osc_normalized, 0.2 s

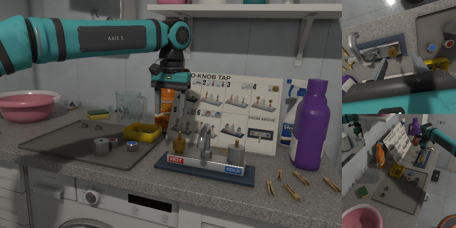R 645 -313 179, 0 -1 -100, -9 100 -1, 65. Camera -70 -622 381, 89 38 -26, 40 -91 4

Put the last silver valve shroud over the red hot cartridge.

[-0.058, 0.344, -0.082, 0.000, 0.000, 0.000, -0.18]
